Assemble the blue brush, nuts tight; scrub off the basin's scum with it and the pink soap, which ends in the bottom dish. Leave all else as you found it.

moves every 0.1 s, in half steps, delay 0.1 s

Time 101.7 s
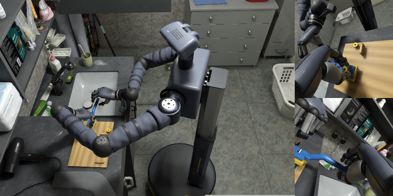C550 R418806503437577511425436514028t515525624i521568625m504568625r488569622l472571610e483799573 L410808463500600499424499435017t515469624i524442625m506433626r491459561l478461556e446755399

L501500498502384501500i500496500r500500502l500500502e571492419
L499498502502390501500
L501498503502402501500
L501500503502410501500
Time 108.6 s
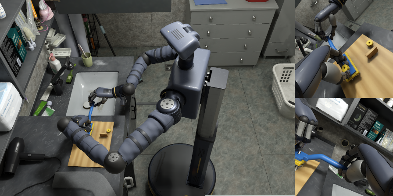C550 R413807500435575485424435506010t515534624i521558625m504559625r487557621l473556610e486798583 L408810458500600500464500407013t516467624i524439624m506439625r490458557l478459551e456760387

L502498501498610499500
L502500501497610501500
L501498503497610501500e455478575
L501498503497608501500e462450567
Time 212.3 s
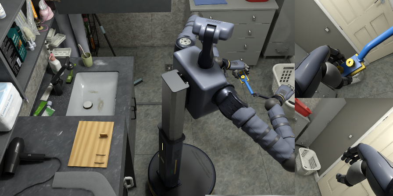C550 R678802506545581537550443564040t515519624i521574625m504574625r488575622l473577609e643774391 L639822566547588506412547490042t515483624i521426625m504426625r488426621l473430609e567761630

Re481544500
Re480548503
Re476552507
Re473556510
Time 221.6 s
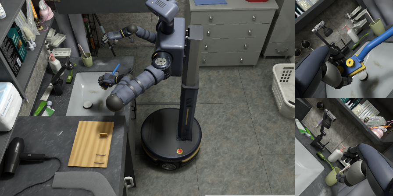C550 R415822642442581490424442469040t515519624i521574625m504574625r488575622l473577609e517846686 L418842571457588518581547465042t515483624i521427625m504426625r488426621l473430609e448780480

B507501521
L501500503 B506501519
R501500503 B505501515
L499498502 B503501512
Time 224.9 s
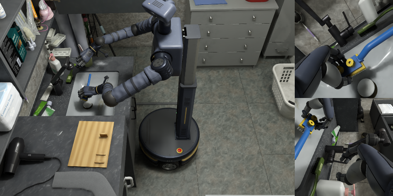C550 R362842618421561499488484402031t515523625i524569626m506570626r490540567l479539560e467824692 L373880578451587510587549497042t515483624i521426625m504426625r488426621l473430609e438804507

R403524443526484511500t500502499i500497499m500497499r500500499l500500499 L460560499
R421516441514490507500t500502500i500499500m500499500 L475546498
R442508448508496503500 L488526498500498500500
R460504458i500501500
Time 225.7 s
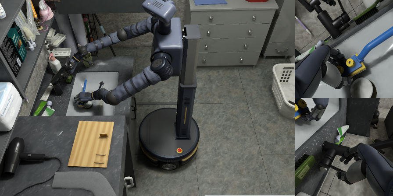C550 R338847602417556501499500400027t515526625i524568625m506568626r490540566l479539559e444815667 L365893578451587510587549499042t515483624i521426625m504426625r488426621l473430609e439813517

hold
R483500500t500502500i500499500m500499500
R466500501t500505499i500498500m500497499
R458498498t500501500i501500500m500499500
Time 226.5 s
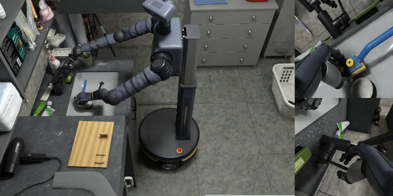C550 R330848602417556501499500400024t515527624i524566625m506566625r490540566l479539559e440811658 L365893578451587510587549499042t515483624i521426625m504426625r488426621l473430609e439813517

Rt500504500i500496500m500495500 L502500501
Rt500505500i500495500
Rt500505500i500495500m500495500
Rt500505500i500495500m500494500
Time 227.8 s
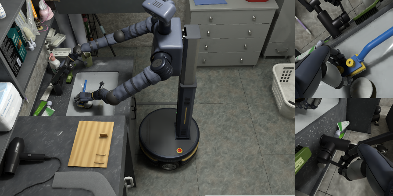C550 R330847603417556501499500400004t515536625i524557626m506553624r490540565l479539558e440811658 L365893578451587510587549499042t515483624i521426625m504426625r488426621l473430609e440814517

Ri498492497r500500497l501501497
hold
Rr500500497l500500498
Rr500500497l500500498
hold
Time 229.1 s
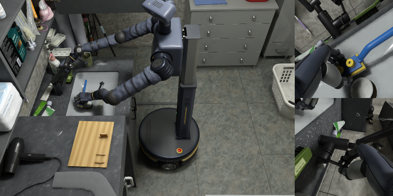C550 R330848604417556495499491400002t515538624i524558626m506552625r490542556l478542551e441814659 L365893578451587510587549499042t515484625i521427625m504426625r488426622l473430609e440813517

hold
hold
hold
hold
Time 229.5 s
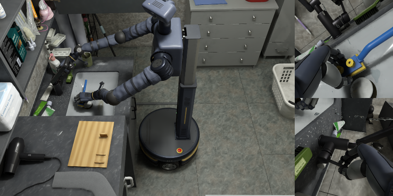C550 R330848605417556495499491400002t515538624i524558626m506552625r490542556l478542551e441814659 L365893578451587510587549499042t515484625i521427625m504426625r488426622l473430609e440814517

hold
hold
hold
hold
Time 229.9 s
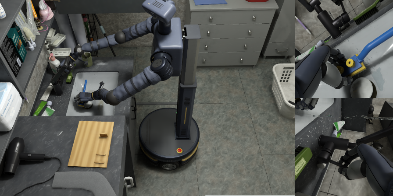C550 R330848605417556495499491400002t515538624i524558626m506552625r490542556l478542551e441814659 L365893578451587510587549499042t515484625i521427625m504426625r488426622l473430609e440814517

hold
hold
hold
hold
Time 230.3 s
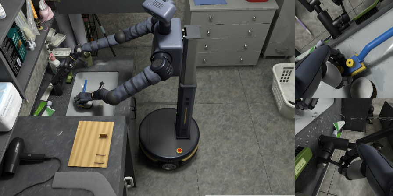C550 R330848605417556495499491400002t515538624i524558626m506552625r490542556l478542551e441814659 L365893578451587510587549499042t515484625i521427625m504426625r488426622l473430609e440813517

hold
R501502498506500500500
R501498492513500500500
R501496485515500499500
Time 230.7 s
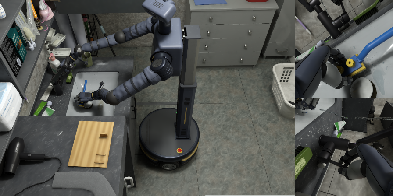C550 R330848604417556497499493400002t515537625i524557626m506551625r490542556l478542551e441814659 L365893578451587510587549499042t515484625i521427625m504426625r488426622l473430609e440813517

R500494481515500499500
R500494483511500500500
Rt501509497i499494497m500500499
Rt500503499i500498499m500500499
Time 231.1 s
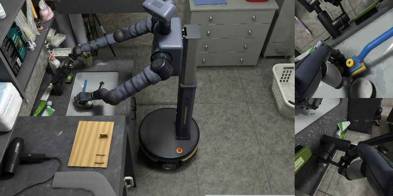C550 R330847602417556502499502400003t516536625i523556626m506550624r490542556l478542551e439810658 L365893578451587510587549499042t515484625i521427625m504426625r488426622l473430609e439813517

Rt500499500i500502500m500501500
Rt500499500i500503501m500502501
Rt500498500i500504501m500504501 Lt503468492r500504500
Rt500497499i500505500m500505500
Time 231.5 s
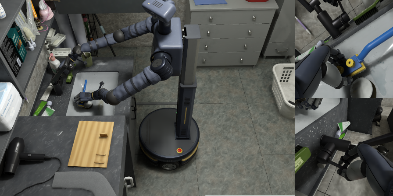C550 R330847602417556502499502400008t516532625i523558626m506552624r490542556l478542551e439810657 L365893578451587510587549499042t515484625i521427625m504426625r488426622l473430609e440813517

Rt500492499i500509500m500513501r500500503l500500503
Rt499493499r500499504l500499503
Rt499495499i500505500m500509501r500498507l501498506
Rt500500499i500501499l500499503 Lt501468491i499518495r500505499
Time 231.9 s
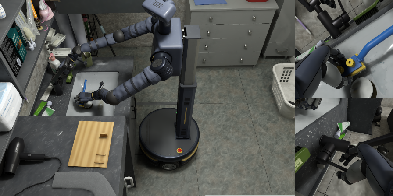C550 R330847601417556502499502400025t515525624i524567626m506564625r490541559l478541554e439810657 L365893578451587510587549499042t516484625i521427625m504426625r488426622l473430609e440813517

R504500501t500501500i500501499m500503500r500499504l500500503 L503496499
R520500503r500500502l500500502 L509484493501500498500
R540500506497500501500r500500502e518514553 L517466483499500496500
R559500512r500500502 L529444472498500493500
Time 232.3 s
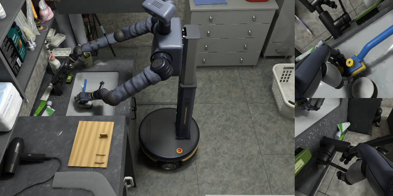C550 R332847602417556502499502400027t515525624i524568625m506568625r490540564l478540558e440811659 L366891577452587510588548499042t516484625i521427625m504427625r488427622l473430609e439813515

R572498525496500501500t500496500i500505500m500505500l500500501 L540426463498500489500e494432428
R582492550491504495500t500487500i500513500m500513500 L544420458498502487500e499428425
R587482573486510491500t500479500i500520500m500521500 L543420456498502487500e507428426
R596474576472520482500t500482500i500518500m500518500l501499501 L545424450497500484500e514430429
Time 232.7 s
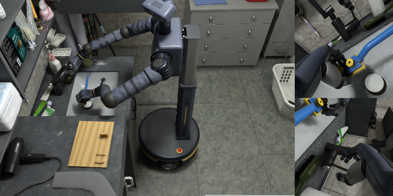C550 R348846609418558501497497400042t515519624i524576625m506576625r490540566l478540559e449816677 L374876569459591509591541498042t516484625i521427625m504427625r488427622l473430609e439800502

R606466567460528475500 L550428441496500482500e523430428
R613466559455534471500i500504500 L556436424496502475500e537422418
R617470552456536470500 L560442407494502468500e551418414
R621478542460536469500t500499500 L562450397494500464500e564420414
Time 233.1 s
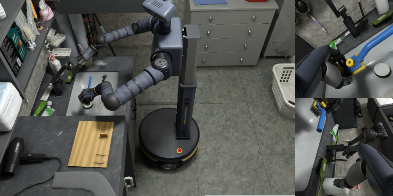C550 R372840623430571499473472408072t515504624i524590625m506590625r490540566l479539560e468822695 L386861554473596506596527497042t516484625i521427625m504427625r488427622l473430609e444785485

R623486535464536470500 L565462393495500465500
R619492529467536474500 L569476393497502473500
R612494524471534475500e599530509 L570488391498502482500
R587494518478526479500 L569500393498500487500e621510426
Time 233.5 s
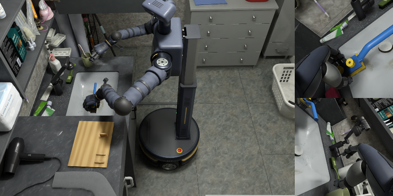C550 R398838629444583494445458428072t515503624i524590625m506590625r490540566l479539560e490829703 L401855532494600503600506495042t516484625i521427625m504427625r488427622l473430609e460772467

R557498512486518486500 L562508401500500489500t500468491r500504499
R525500507 L544518429498500493500
R505502504499504497500 L522522461
L509518486499500497500
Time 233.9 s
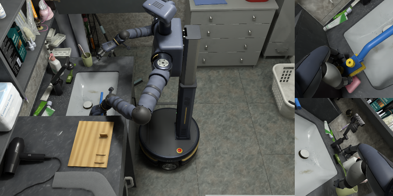C550 R409837631450586492435456438072t515503624i524590625m506590625r490540566l479539560e502832703 L412857514500600502600500495042t516484625i521427625m504427625r488427622l473430609e482774455

hold
hold
hold
L500500500
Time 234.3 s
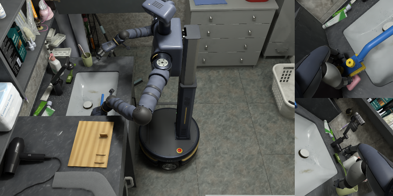C550 R409837631450586492434456439072t515503624i524590625m506590625r490540566l479539560e502832703 L413859513501600501600499495042t516484625i521427625m504427625r488427622l473430609e484775455

L498508499500502500500
L497512501498502499500
L497510501
L496506501
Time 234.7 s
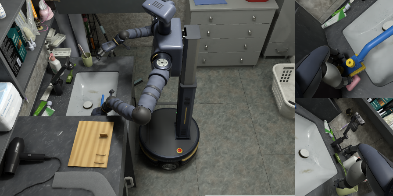C550 R409837631450586492434457439072t515503624i524590625m506590625r490540566l479539560e502832703 L412860513501600500600499495042t516484625i521427625m504427625r488427622l473430609e483775455

L487502500
L480500502
L474500501
L483502500
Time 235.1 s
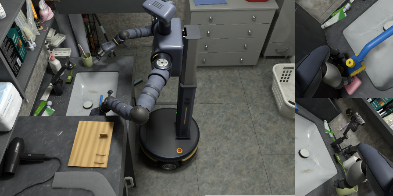C550 R409837631450586492434457439072t515503624i524590625m506590625r490540566l479539560e502832703 L409861513501600501600499495042t516484625i521427625m504427625r488427622l473430609e480775456

L528504499
R502498501 L564504499
L520502498t499468491m501510497
L458502500
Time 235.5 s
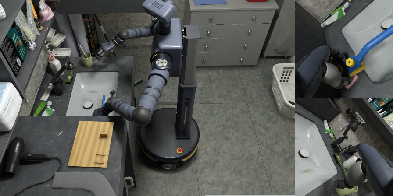C550 R409837631450586492434456439072t515503624i524590625m506590625r490540566l479539560e502832703 L415862512501600500600499495042t516484625i521427625m504427625r488427622l473430609e484776455

L482504502501502498500
L539504503
L517504500
R507496498500500500500 L465504496
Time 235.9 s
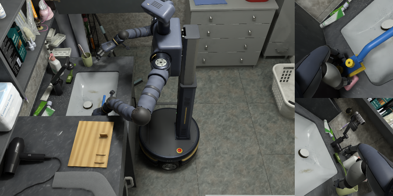C550 R408838632451587492434457439072t515503624i524590625m506590625r490540566l479539560e502832703 L414862513501600501600499494042t514484624i521427625m504427625r488426622l473430609e483777455

L488506498t502467491i499516496
L538506501
L515506499
R505496498 L465504498
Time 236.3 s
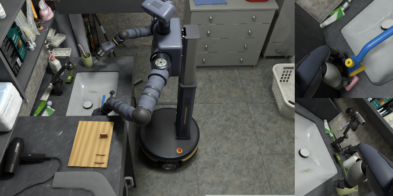C550 R408838632451587492434457439072t515503624i524590625m506590625r490540566l479539560e502832703 L414862513501600501600499494042t514484624i520427625m504427625r488426622l473430609e484777455

L492504499
L540506499
L515506499
L465506498
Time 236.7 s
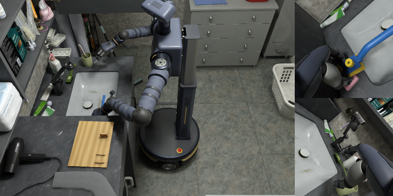C550 R408838632451587492434457439072t515503624i524590625m506590625r490540566l479539560e502832703 L414862513501600501600499494042t514484624i520427625m504427625r488426622l473430609e484778455

L490506499
L540506499
L515506499
L466504499
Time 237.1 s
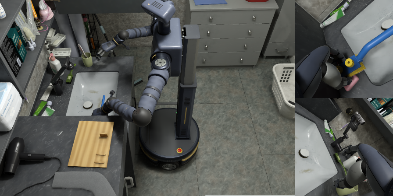C550 R408838632451587492434457439072t515503624i524590625m506590625r490540566l479539560e502832703 L414862513501600501600499494042t514484624i520427625m504427625r488426622l473430609e484778455

L490506499
L540506499t503468491
L515506499
L466506499
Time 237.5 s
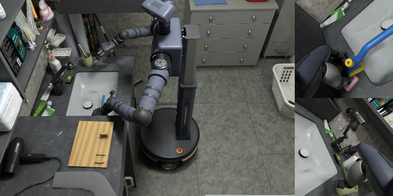C550 R408838632451587492434457439072t515503624i524590625m506590625r490540566l479539560e502832703 L414862513501600501600499494042t515484624i520427625m504427625r488427622l473430609e484778455

L490506499
L539506499
L516506497
L467506497
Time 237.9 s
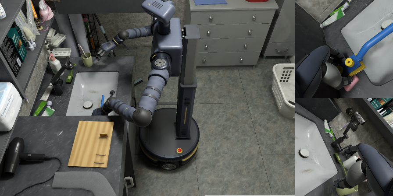C550 R408838632451587492434457439072t515503624i524590625m506590625r490540566l479539560e502832703 L414862513501600501600499494042t516483624i520426625m504427625r488427622l473430609e484779455

L490506499
L540506499t500468492i500517496
L515506499
L465506498
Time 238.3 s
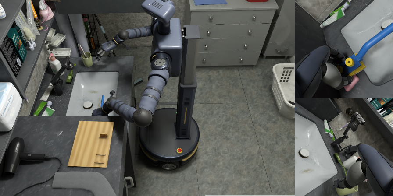C550 R408838632451587492434457439072t515503624i524590625m506590625r490540566l479539560e502832703 L414862513501600501600499494042t516484624i520426625m504427625r488427621l473430609e485779455

L490506499
L540504499
L515506499
L465506498
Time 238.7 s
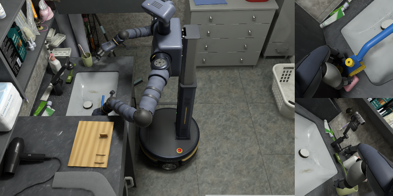C550 R408838632451587492434457439072t515503624i524590625m506590625r490540566l479539560e502832703 L414862513501600501600499494042t516484624i520427625m504427625r488427622l473430609e485780454

L490506499
L543506498
L537506498
L497506497
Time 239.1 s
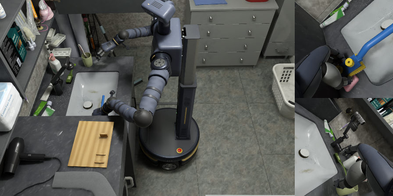C550 R408838632451587492434457439072t515503624i524590625m506590625r490540566l479539560e502832703 L415862513501600501600499494042t516484624i520427625m504427625r488427622l473430609e485780454

L480506497
L485506499
hold
hold
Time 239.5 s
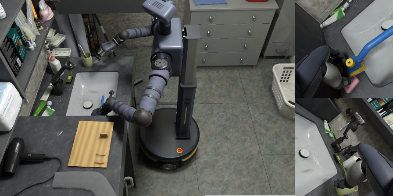C550 R409837632451587492434457439072t515503624i524590625m506590625r490540566l479539560e502832703 L412862513501600501600499494042t516484624i520427625m504427625r488427621l473430609e484780455

Lt499468492i500517496m500509498
hold
hold
L500482500
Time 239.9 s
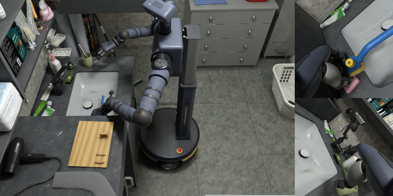C550 R409837632451587492434457439072t515503624i524590625m506590625r490540566l479539560e502832703 L412862513501600501600499494042t515484624i521427625m504427625r488427622l473430609e484780455

L499466504
L487458531506498502500
L474464563510498501500
L458482596515498501500
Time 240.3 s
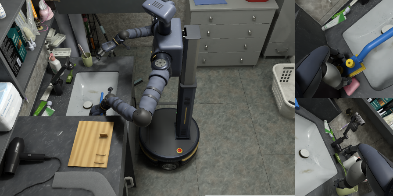C550 R409837631451587492434457439072t515503624i524590625m506590625r490540566l479539560e502832703 L410856517501600503600499495042t514484624i521427625m504427625r488427622l473430609e483779455

L448504611518496502500e405520547
L446518619518496502500e402526557
L446520619518496502500t502468491i500516496e407532565
L448516619520496503500e416534570
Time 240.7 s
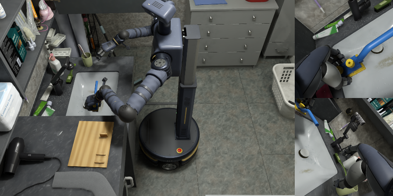C550 R409837631451587492434457439072t515503624i524590625m506590625r490540566l479539560e502832703 L399857541500599516600500497042t514484624i521427625m504427625r488427622l473430609e465783464

L448516619520496503500e425538575
L446516619520496503500e434542579
L446518619520496503500e440542585
L446522617520496503500e447544590
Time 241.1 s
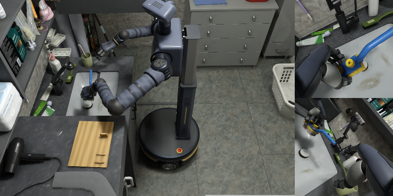C550 R409837631451587492434457439072t515503624i524590625m506590625r490540566l479539560e502832703 L388861568498595530600502500042t514484624i521427625m504426625r488426622l473430609e448791481

L449530616520496503500e457548593
L453548609525496502500
L457568599530494504500
L464588585535494504500
